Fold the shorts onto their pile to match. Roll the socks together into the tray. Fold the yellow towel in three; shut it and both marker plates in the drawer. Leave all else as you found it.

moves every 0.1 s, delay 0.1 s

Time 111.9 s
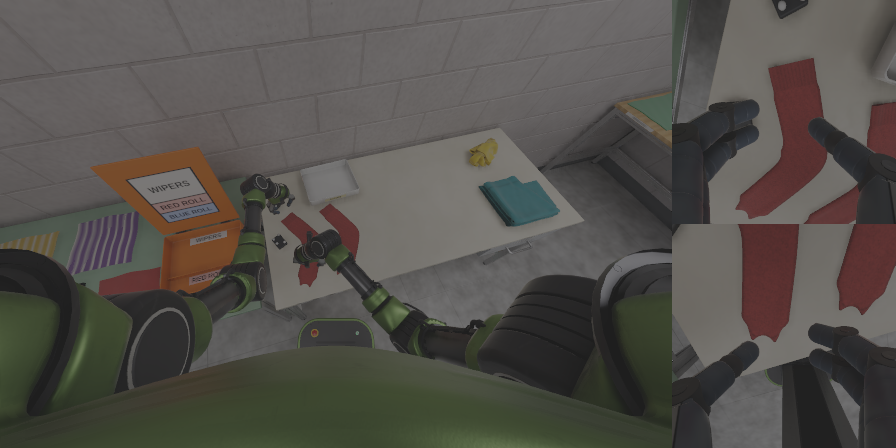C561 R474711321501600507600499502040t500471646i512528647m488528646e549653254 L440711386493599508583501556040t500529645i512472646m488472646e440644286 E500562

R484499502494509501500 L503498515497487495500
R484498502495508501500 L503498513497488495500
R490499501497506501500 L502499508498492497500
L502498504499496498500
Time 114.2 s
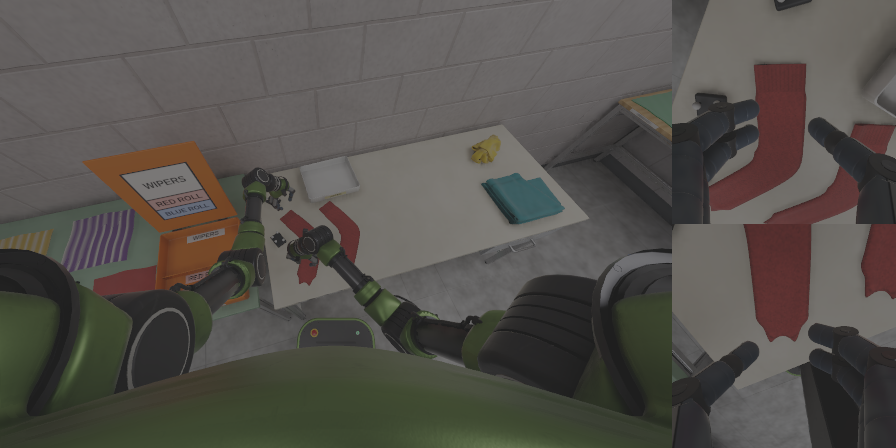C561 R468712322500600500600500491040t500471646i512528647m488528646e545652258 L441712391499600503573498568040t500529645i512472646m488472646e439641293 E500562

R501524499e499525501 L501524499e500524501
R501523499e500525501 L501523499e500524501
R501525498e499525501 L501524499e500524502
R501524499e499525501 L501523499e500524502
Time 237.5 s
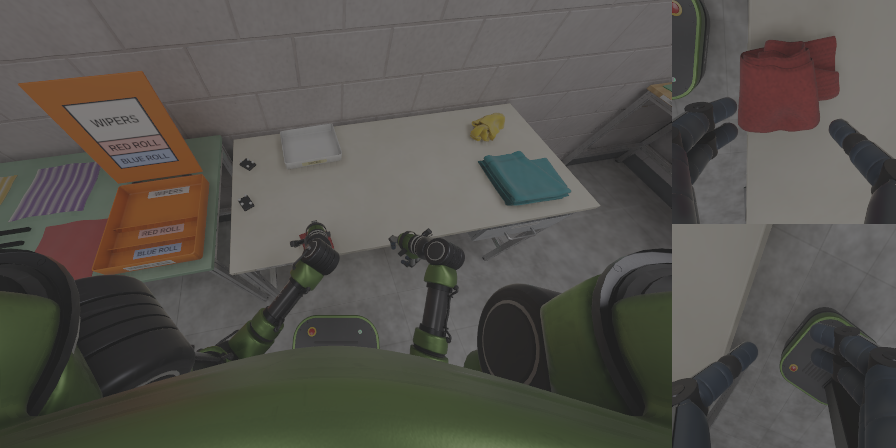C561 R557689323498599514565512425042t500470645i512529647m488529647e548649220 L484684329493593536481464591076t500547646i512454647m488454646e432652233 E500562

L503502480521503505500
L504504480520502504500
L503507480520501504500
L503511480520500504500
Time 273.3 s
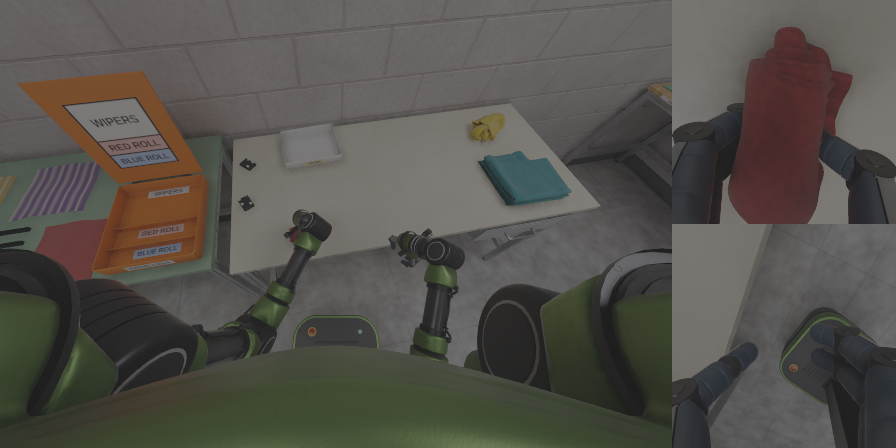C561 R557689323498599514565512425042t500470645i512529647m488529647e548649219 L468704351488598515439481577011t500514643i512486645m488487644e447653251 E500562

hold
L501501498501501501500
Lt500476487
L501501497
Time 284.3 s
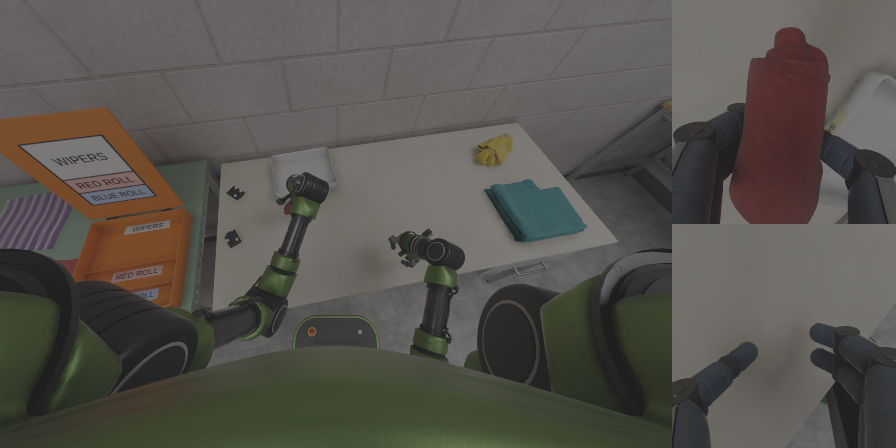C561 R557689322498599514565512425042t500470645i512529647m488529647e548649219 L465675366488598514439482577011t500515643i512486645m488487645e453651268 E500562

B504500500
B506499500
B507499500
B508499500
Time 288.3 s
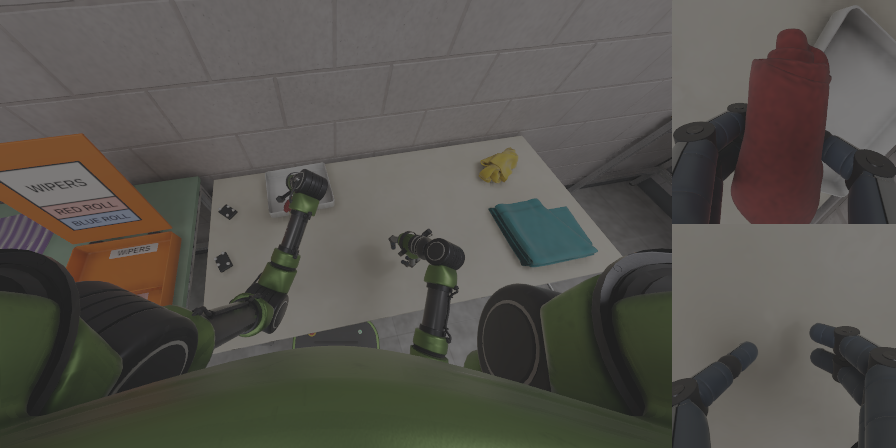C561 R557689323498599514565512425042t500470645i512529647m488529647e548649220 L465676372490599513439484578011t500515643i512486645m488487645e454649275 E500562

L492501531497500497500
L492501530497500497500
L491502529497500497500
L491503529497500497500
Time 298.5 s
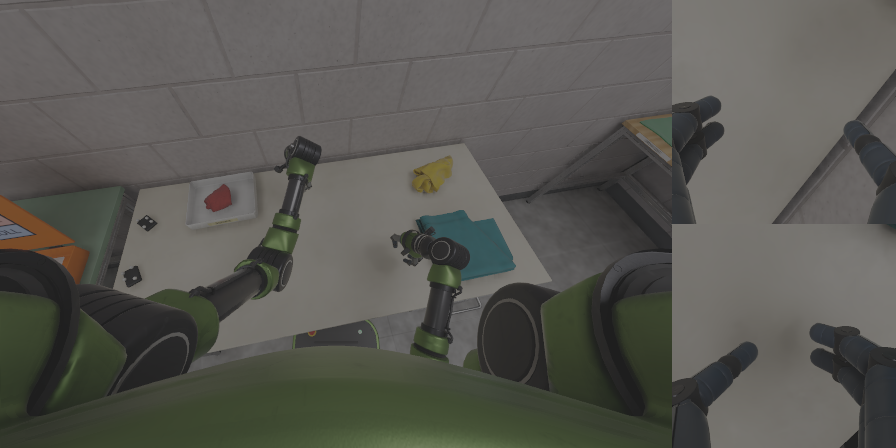C561 R559686323498599516567513427042t500470645i512529647m488529647e551649220 L462671395491599512443485581101t500559646i512442647m488442647e461640293 E500562

B512429501
B512429500
B512430500
B512432500
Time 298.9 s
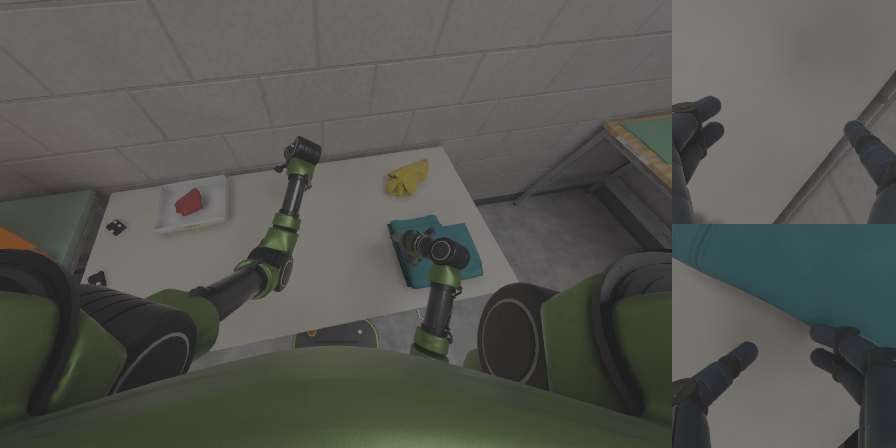C561 R558686323498599516567513427042t500470645i512529647m488529647e547649220 L462671395491599512443485581101t500559646i512442647m488442647e457640293 E500562

B511434500
B511436500
B510439500
B510442500
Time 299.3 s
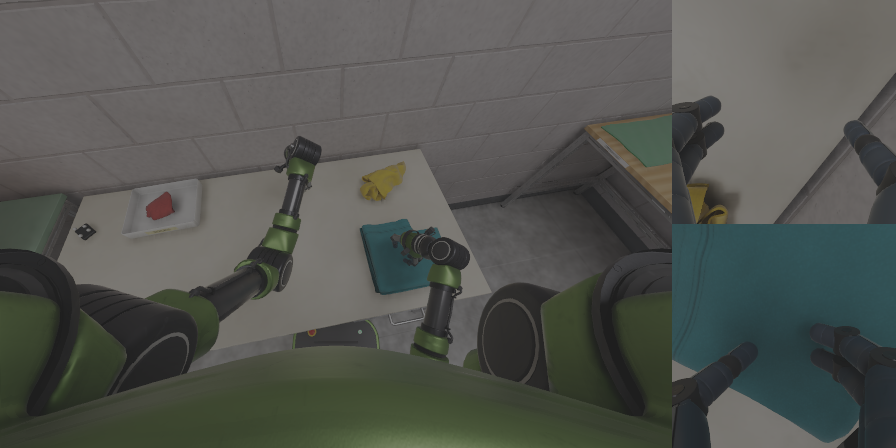C561 R558686323497599516567513427042t500470645i512529647m488529647e547649220 L462671395491599512443485581101t500559646i512442647m488442647e456640293 E500562

B509446500
B508450501
R498499499 B507454501
B507459500
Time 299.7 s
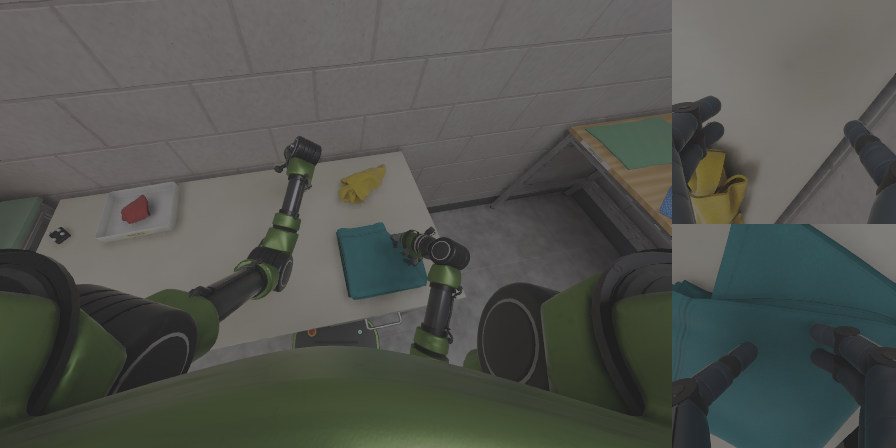C561 R558686323497599516567513427042t500470645i512529647m488529647e549649220 L462671395491599512443485581101t500559646i512442647m488442647e458640293 E500562

B507464500
B506469500
B504474500
B503479500
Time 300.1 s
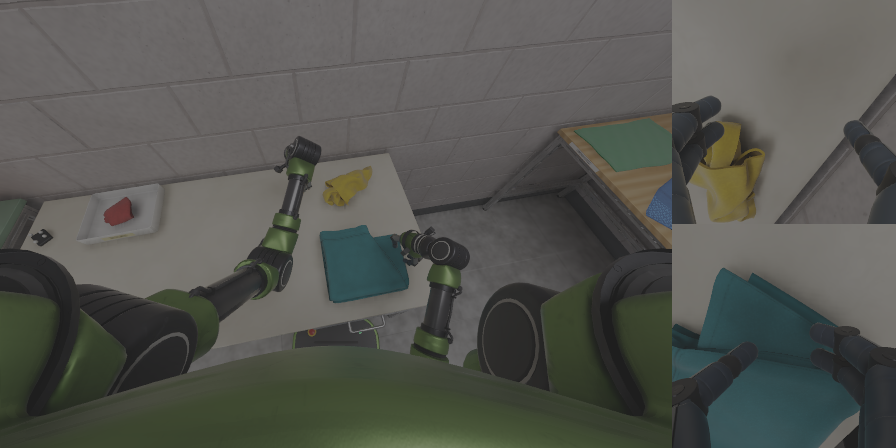C561 R558686323497599516567513427042t500470645i512529647m488529647e548649219 L462671395491599512443485581101t500559646i512442647m488442647e457640293 E500562

B503485500
B502491500
hold
hold
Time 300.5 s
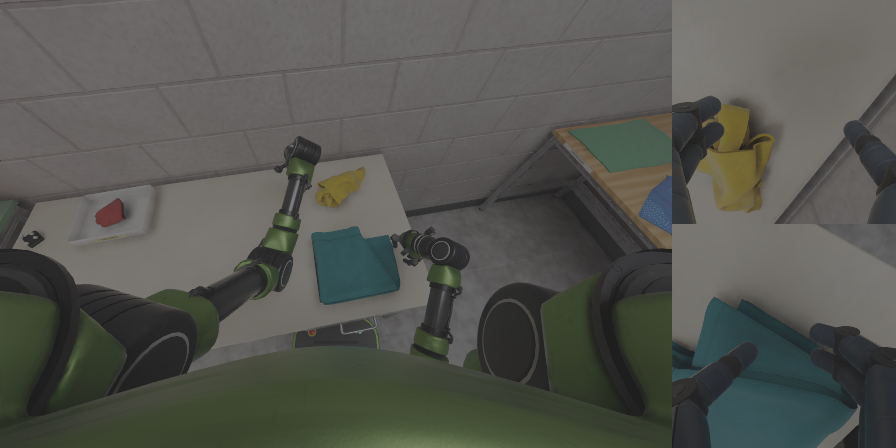C561 R558686323497599516567513427042t500470645i512529647m488529647e546649219 L462671395491599512443485581101t500559646i512442647m488442647e456640292 E500562

hold
hold
hold
hold
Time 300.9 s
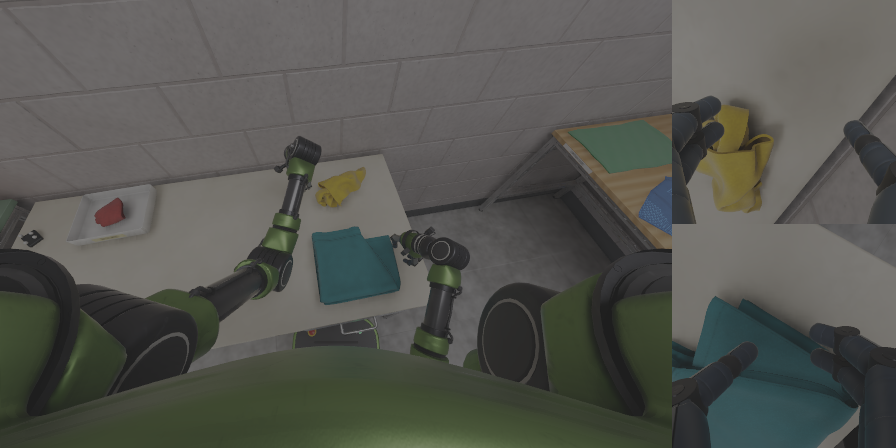C561 R559686323498599516567513427042t500470645i512529647m488529647e548649220 L462671395491599512443485581101t500559646i512442647m488442647e457640293 E500562

L512501496502503501500
L523503492504505502500
L534504488506508503500
L538505487507509503500
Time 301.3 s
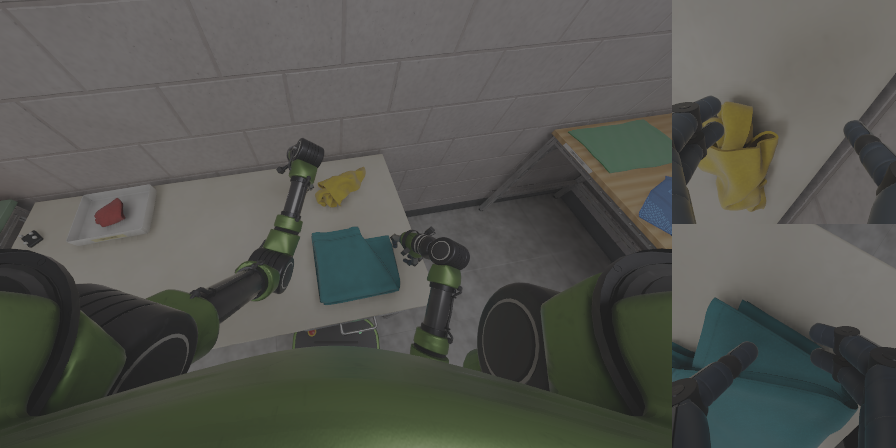C561 R559686323498599516567513427042t500470645i512529647m488529647e547649219 L467672393490598515446482582101t500559646i512442647m488442647e459642289 E500562

L543506486508510503500
L545506486508510503500
L547506486508511503500
L546507486508511503500
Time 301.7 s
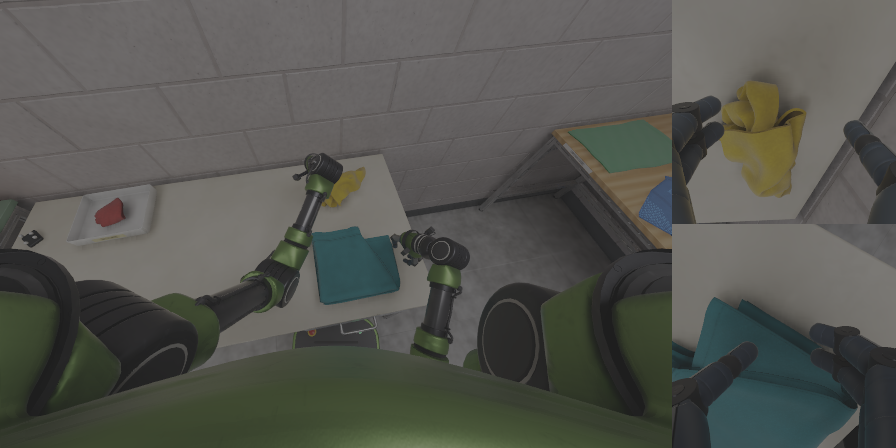C561 R558686323498599516567513427042t500470645i512529647m488529647e547649220 L483674389489596526458472586101t500559646i512442647m488442647e462645282 E500562

L544507486508511503500
L542506486507510503500
L538506487507509503500
L533504489506508503500
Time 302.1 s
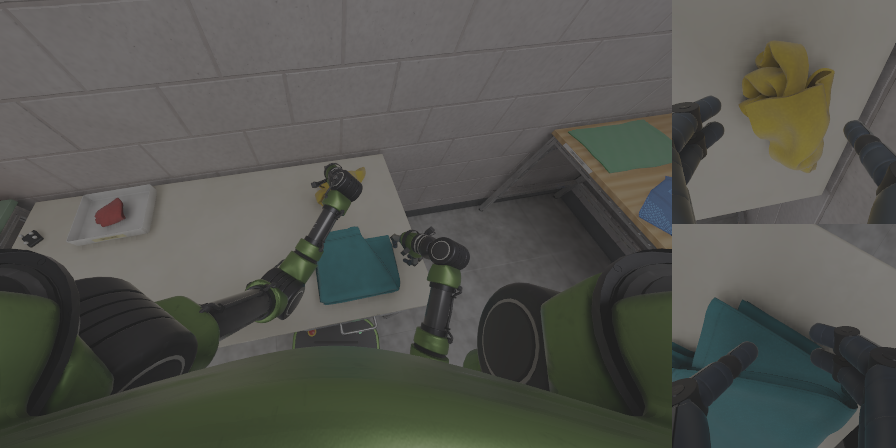C561 R558686323498599516567513427042t500470645i512529647m488529647e547649220 L499677385488593536470462588101t500559646i512442647m488442647e465646277 E500562

L521503493
L510501496502503500500
hold
hold
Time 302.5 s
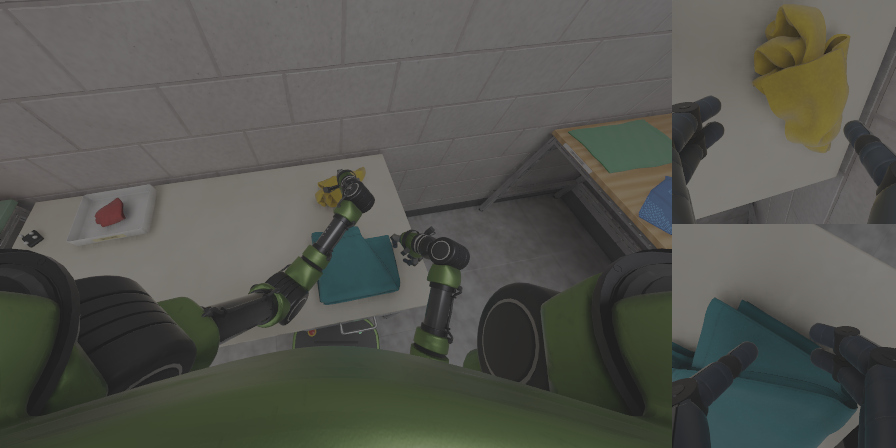C561 R558686323498599516567513427042t500470645i512529647m488529647e547649220 L506678383489591541477458588101t500559646i512442647m488442647e466646275 E500562

L499499499500500500500
L499500500t500496500i500504500m500504500
L500504500502497501500t500489500i500512500m500512500
L501508501505494502500t500489500i500512500m500512500
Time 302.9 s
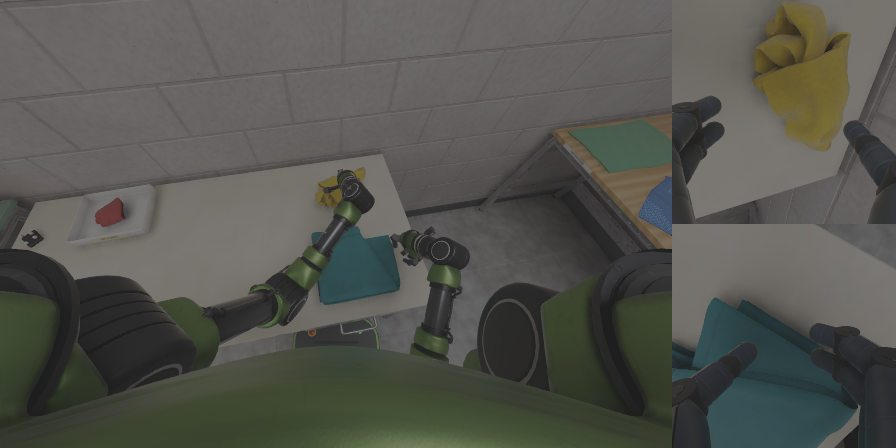C561 R558686323498599516567513427042t500470645i512529647m488529647e547649220 L506678383489591541477458587096t500557646i512444647m488444647e466646276 E500562

L502512501507491504500t500489500i500512500m500512500
L502514502508490504500t500489500i500512500m500512500
L502515503509489505500t500488500i500512500m500512500
L502516503510488505500t500497500i500501500m500501500
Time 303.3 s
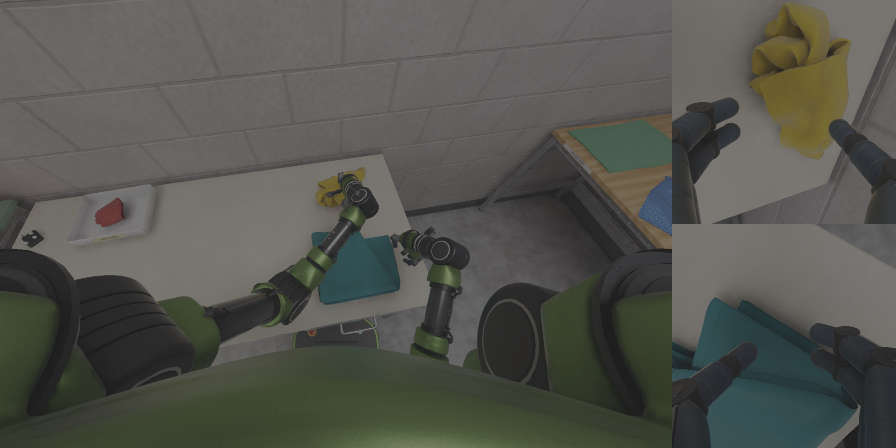C561 R558686323498599516567513427042t500470645i512529647m488529647e547649220 L506682384481586547469450581066t500543646i512459647m488460647e469645277 E500562

L503517503510487505500t500491498i500507499m500507499
L503517503510488505500t500496500i500503500m500503500
L503517503509488504500t500491498i500507499m500507499
L502516502509489504500t500479495i500517497m500517497
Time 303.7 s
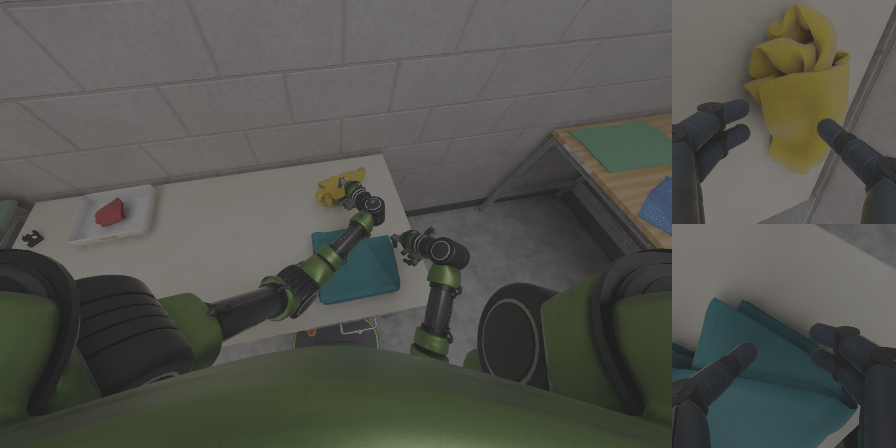C561 R558686323498599516567513427042t500470645i512529647m488529647e547649220 L507689386468579553462438569052t500535645i512465646m488466646e476641281 E500562

L502514502508490504500t500495500i500504500m500504500
L501511501507492504500t500507502i500496501m500496501
L500507501505494502500t500512503i500492502
hold
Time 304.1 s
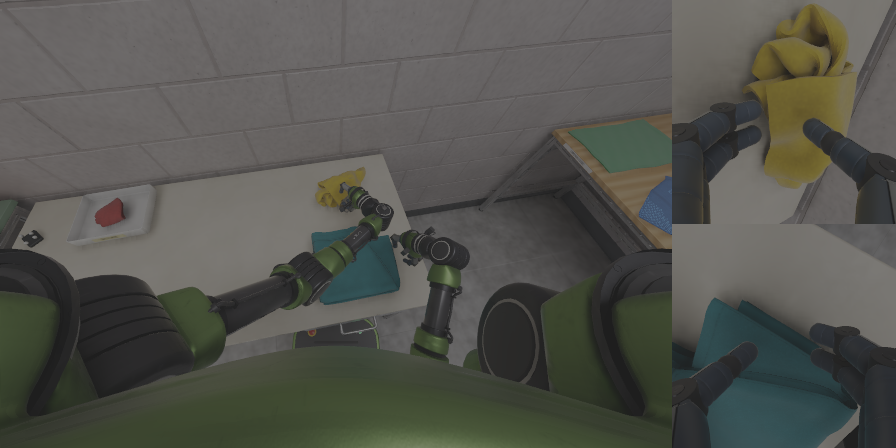C561 R558686323498599516567513427042t500470645i512529647m488529647e547649220 L508694387457571556457430557043t500530645i512470646m488471646e484634288 E500562

L499500499
hold
hold
hold
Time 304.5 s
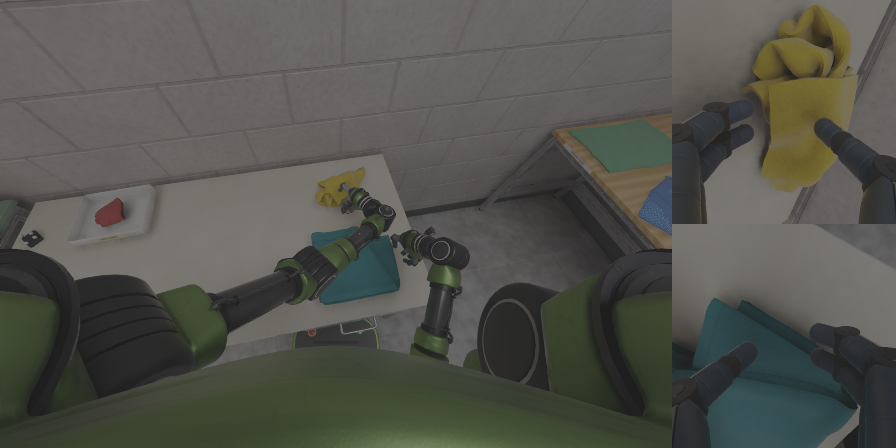C561 R558686323498599516567513427042t500470645i512529647m488529647e547649220 L508694387456571556456429556049t500534646i512467647m488468646e485633288 E500562

hold
hold
L498499499
hold
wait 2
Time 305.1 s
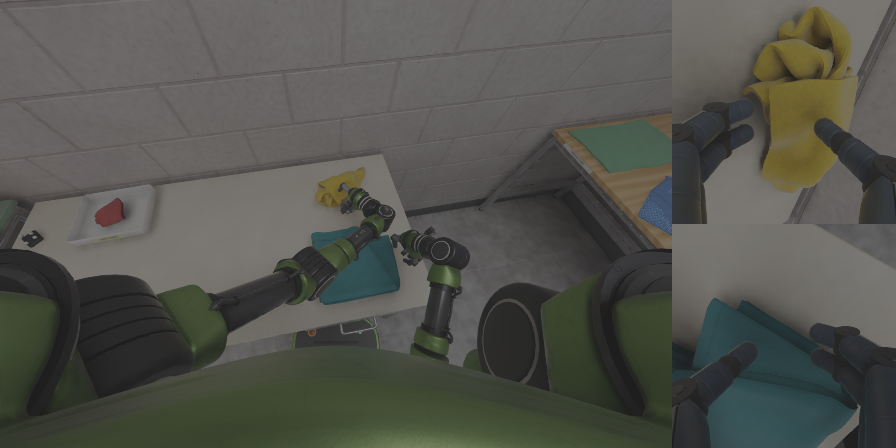C561 R558686323498599516567513427042t500470645i512529647m488529647e547649220 L508694387456571556456429556049t500534646i512467647m488468646e485634288 E500562

L497499501
L495500503
L493501505
L492501506
L491500506
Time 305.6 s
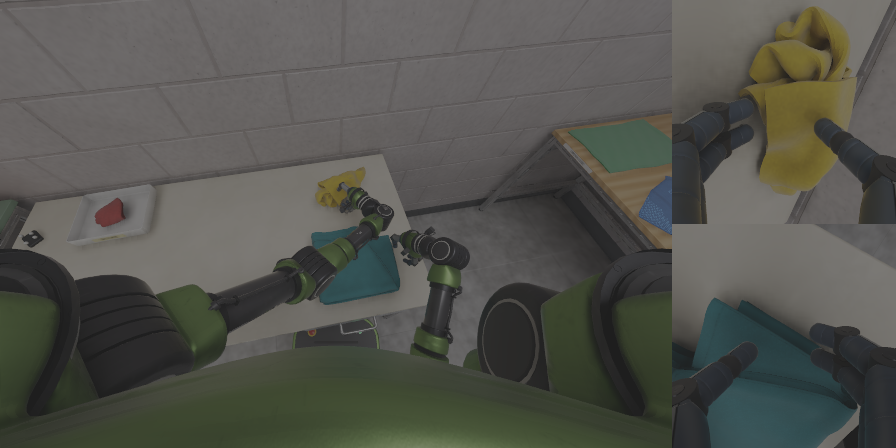C561 R558686323498599516567513427042t500470645i512529647m488529647e547649220 L506694388456571556456429556049t500534646i512467647m488468646e484633289 E500562

L491500507
L491499507
L492499508
L492499508
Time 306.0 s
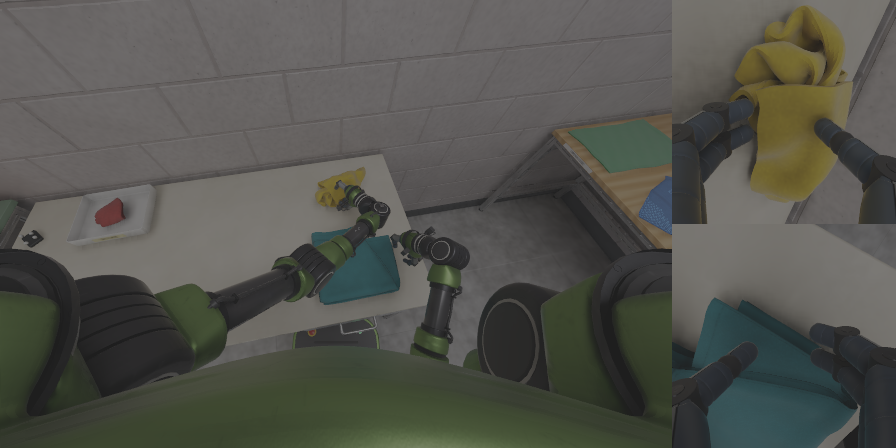C561 R558686323498599516567513427042t500470645i512529647m488529647e547649220 L503695392456571556456429556049t500534646i512467647m488468646e483633291 E500562

L493498507
L494498507
L495497506
L496498504
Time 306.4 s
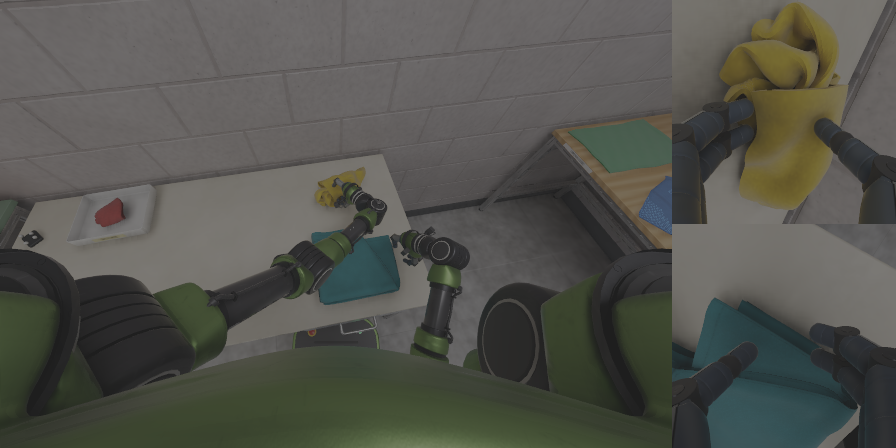C561 R558686323498599516567513427042t500470645i512529647m488529647e547649220 L501694394456571556456429556049t500534646i512467647m488468646e483632292 E500562

hold
hold
hold
L500499498t500496500i500504500m500504500
L500500497500501500500t500495500i500505500
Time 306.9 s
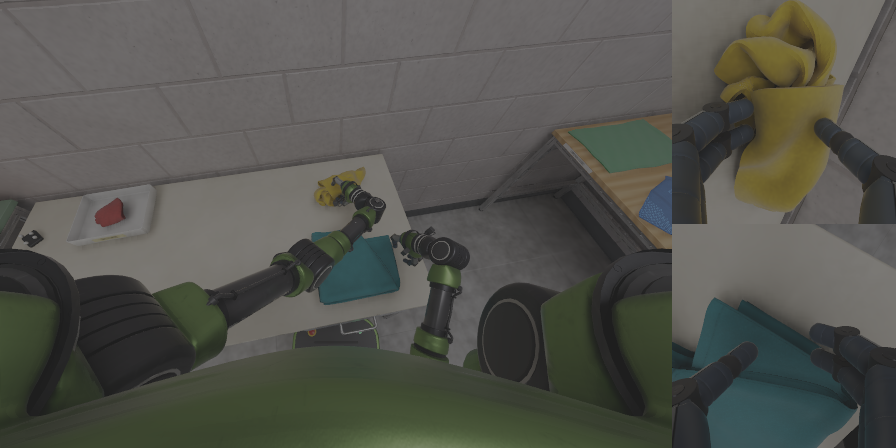C561 R558686323498599516567513427042t500470645i512529647m488529647e547649220 L500694395456571556456429556048t500533646i512468647m488468646e483632293 E500562

L500501497t500495500i500505500m500505500
L500501497t500495500i500505500m500505500
L501501497t500495500i500505500
L501501496t500495500i500505500m500504500
